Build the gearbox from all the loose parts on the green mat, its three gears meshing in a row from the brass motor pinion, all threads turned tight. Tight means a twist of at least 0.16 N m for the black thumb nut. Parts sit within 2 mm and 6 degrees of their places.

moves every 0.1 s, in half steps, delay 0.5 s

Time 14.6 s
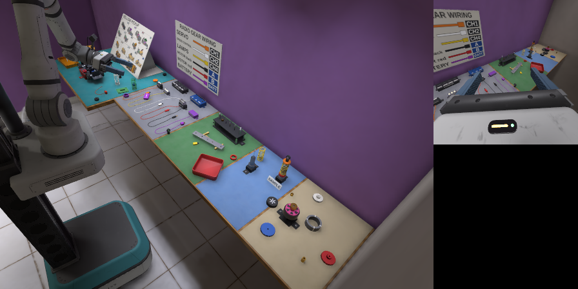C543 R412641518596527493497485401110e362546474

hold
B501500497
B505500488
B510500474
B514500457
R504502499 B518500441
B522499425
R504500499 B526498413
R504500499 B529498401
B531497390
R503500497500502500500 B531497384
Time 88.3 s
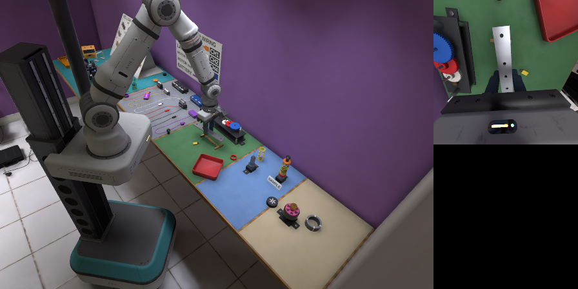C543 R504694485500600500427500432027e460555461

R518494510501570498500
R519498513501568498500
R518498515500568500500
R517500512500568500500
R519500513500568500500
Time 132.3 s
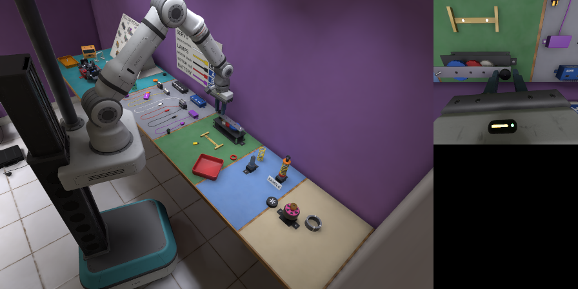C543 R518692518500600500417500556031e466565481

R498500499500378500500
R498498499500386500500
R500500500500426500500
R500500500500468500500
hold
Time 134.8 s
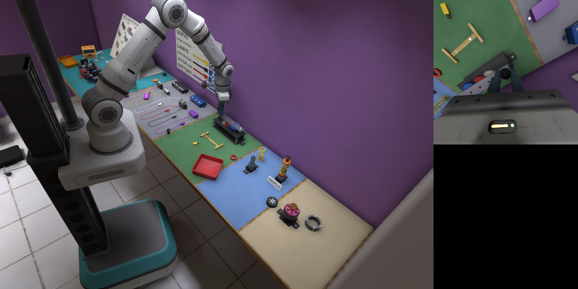C543 R518692518500600500503500600021e466565481

R497498503502528501500
R499498504502442501500
R499498504500390500500
R500500500500380500500
R500500500499378502500
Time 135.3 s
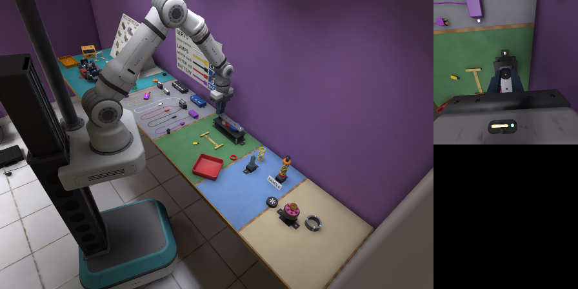C543 R518692518500600499587500550021e466565481

R500500500499378502500
R499498502500378500500
R500500500500380500500
R500500500500380500500
R500500500498378499500
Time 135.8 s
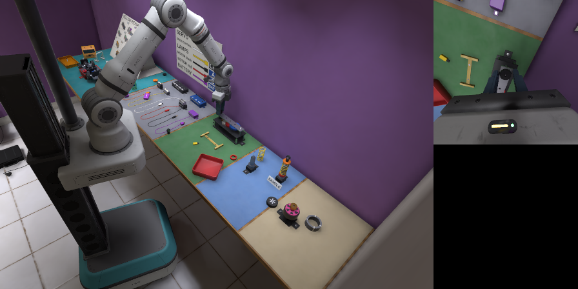C543 R518692518500600500528500596031e466565481

R497498501498378499500
R497498501499378502500
R500500500499380502500
R500500500500380500500
R498500499500380500500
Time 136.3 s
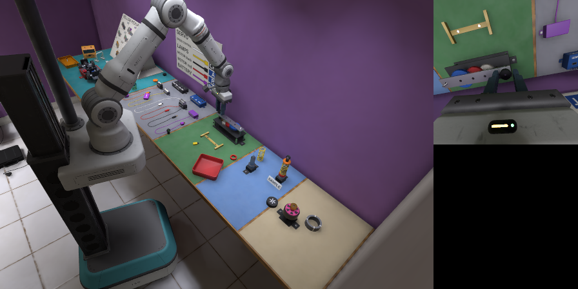C543 R518692518501600500430500572031e466565481

R498498499498378499500
R500500500498378499500
R500500500500394500484
R498500499500472500500
R500500500500558500500
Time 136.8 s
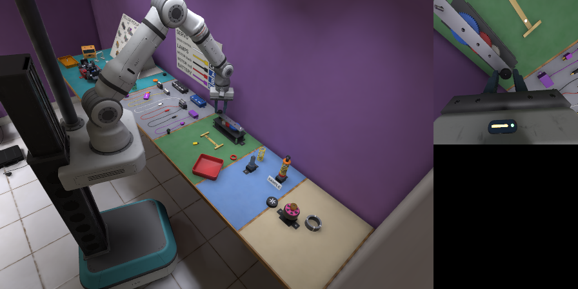C543 R518692519500600500403500476031e466565481

R500500500500610500500
R502500501500620500500
R500500500500622500500
R500500500501622498500
R500500500501622498500
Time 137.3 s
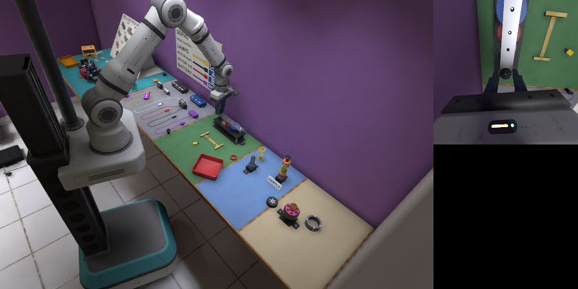C543 R518692518500600500424500435023e466565481

R498500499503616499500
R498500499502590501500
R498500499500564500500
R498500499500472500500
hold
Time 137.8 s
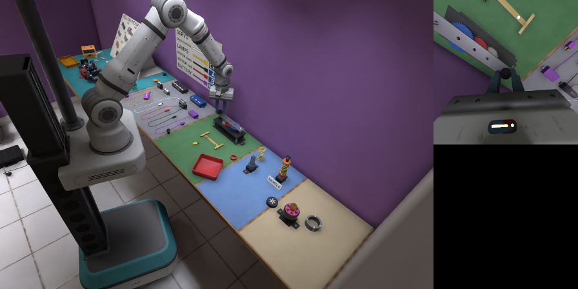C543 R518692519501600500410501543022e466565482

hold
hold
hold
R500500500500514500500
R500500500500530500500
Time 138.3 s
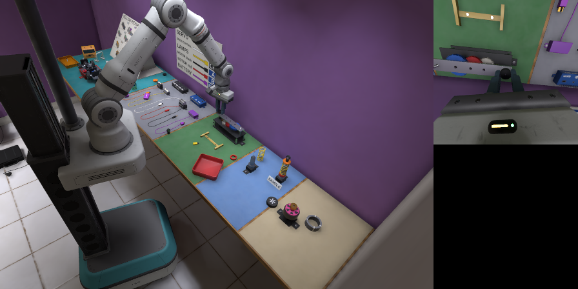C543 R518692518501600500416501554021e466565481

R500500500500538500500
R500500500500538500500
R500500500500534500500
R500500500500530500500
R500500500500524500500
R500498500500520500500
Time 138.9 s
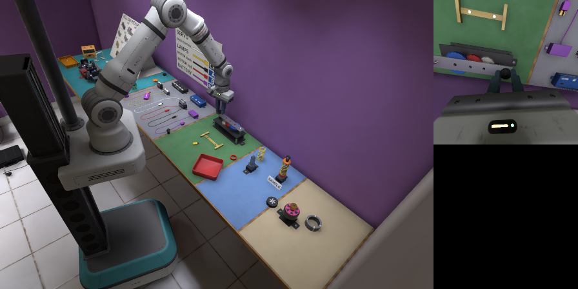C543 R518692518501600500424501565021e466565481

hold
hold
hold
hold
hold
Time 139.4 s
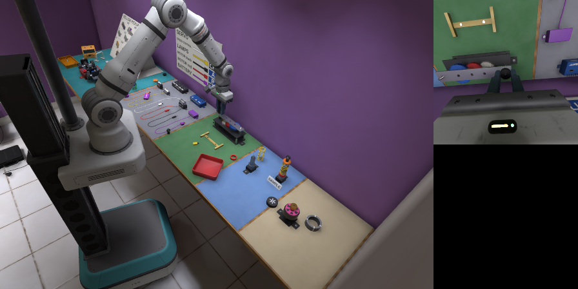C543 R518692518501600500440500580022e466565481

R497498501
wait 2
R497498501500516500500
R497498501500530500500
R497498501500534500500
R497498501500530500500
R497498501500524500490
R497498501500520500500
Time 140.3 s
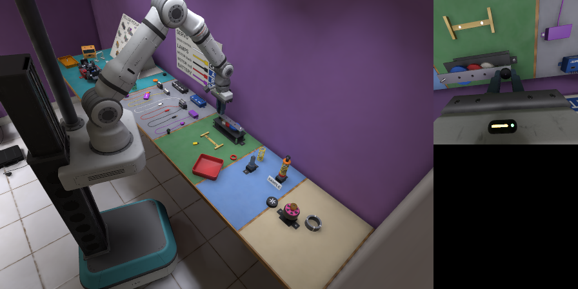C543 R518692518501600500443501582022e466565481

hold
R497498501502508501500
hold
hold
R497498501500502500500
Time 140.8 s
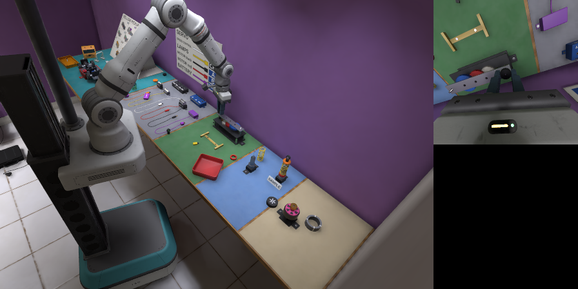C543 R518692518501600499462501593023e466565481

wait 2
R497498501500514500500
R497498501500528500500
R499498502500534500500
R499498502500530500500
R499498502501524498500
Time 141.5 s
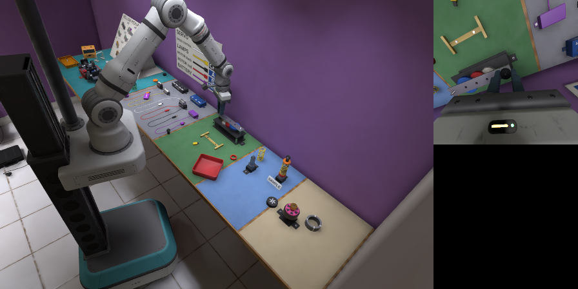C543 R518692518501600500465500594023e466565481

R497498501501518498500
hold
hold
R499498502502502501500
hold
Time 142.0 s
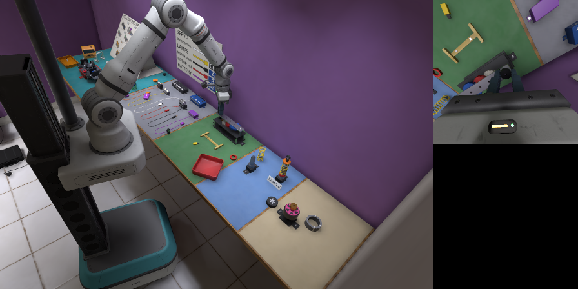C543 R518692518501600500486501599022e466565481

hold
hold
R499498502500514500500
R499498502500526500500
R499498502500530500500
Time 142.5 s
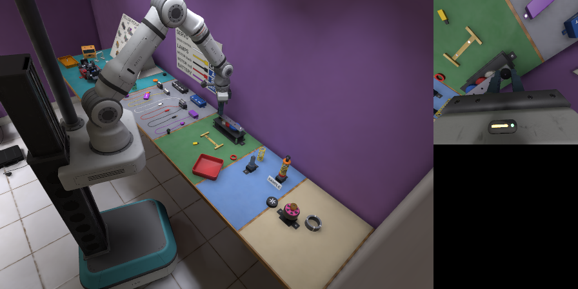C543 R518692518501600500491500600022e466565481

R497498501502528501500
R499498502502522501500
R499498502500520500500
hold
hold
hold
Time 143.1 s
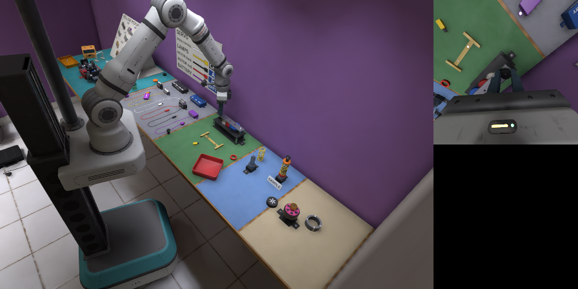C543 R518692518501600500506500600021e466565481

R499498502500504500512
hold
hold
hold
hold
hold
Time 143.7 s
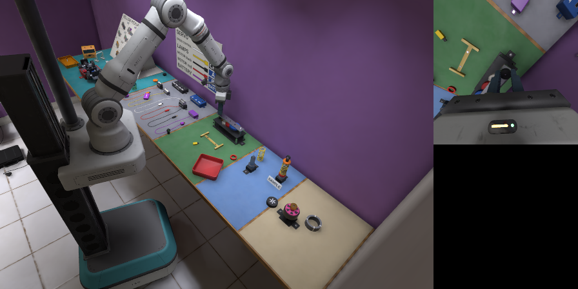C543 R518692518501600499516500599021e466565481

hold
hold
R500490500
R500472500
R500448500504504499500
R499428502509506499500
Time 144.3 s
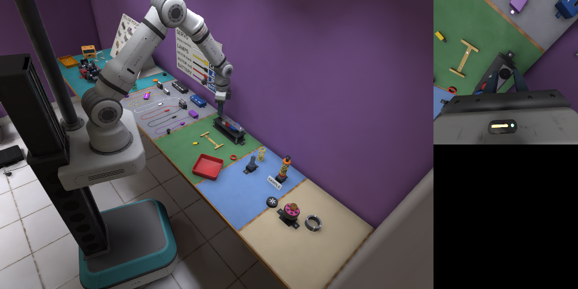C543 R518692518501600500517500599033e466565481

R491422514515512499505
R475430538523518501500
R456450563530522506500
R442470580530522510500
R435484588528520511500
R431492593527518513500
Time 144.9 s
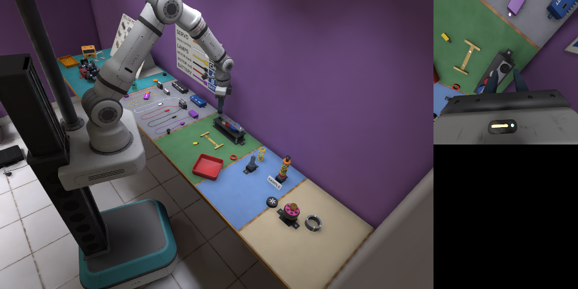C543 R518681519501600504520496598033e460558476

R428496594525516515500
R429498592524516516500
R430498595522516516500
R430496595522516516500
R428496594520518515500
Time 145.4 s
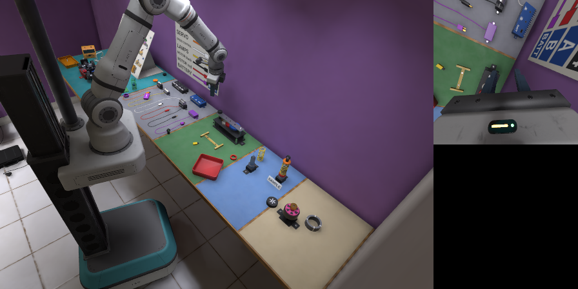C543 R506671536498596526538476589038e452554476

R429498592520518517500
R431498593520518517500
R431498593518516516500
R431496593516516514500
R429496592516518516500
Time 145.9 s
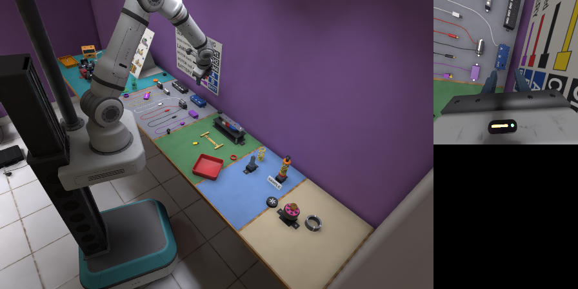C543 R488670560491589545554466577038e447555484

R431496593516518516500
R431496593516518516500
R432496591514518515500
R432496591513518517500
R433496592513518517500
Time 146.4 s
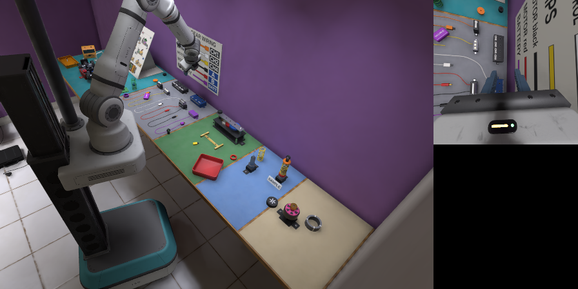C543 R471670583488580559569464563038e442558493

R433496592513518517500
R435500588511520518500
R436508584510520520500
R442522578508522520500
R449538569504522520500
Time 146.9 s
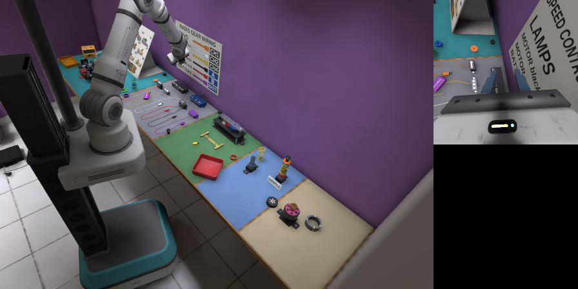C543 R454669606488570570583469546038e434564504

R458560556499524521500
R469580542497526522500
R480590527494524519500
R493584515493520515500
R499568504492514510500
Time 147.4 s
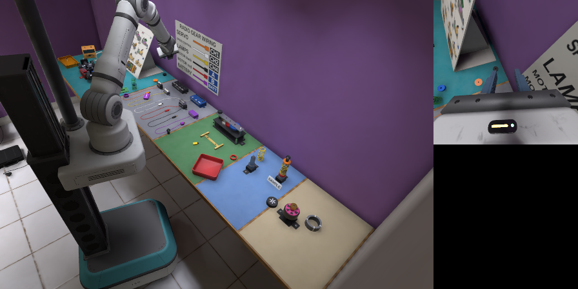C543 R438672627490563577594480528038e427574516

R501552498495510509500
R501532498496506505500
hold
R500502500500502500500
hold
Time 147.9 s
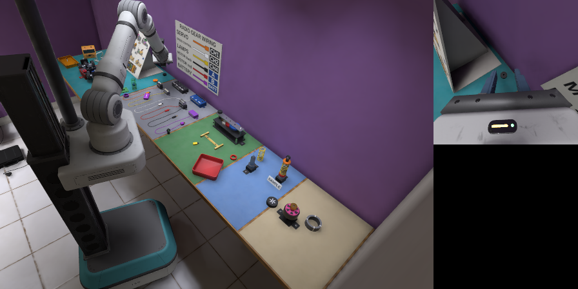C543 R432691635495565576599497510038e424588527

hold
R497508508
R494518517500500500494
R491530527
R489534532
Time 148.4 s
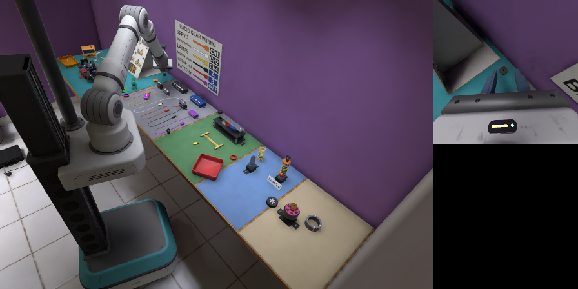C543 R432697635496567575600500505038e424591528

R490538528
R492540525
R496534518
R497526514
R499516508
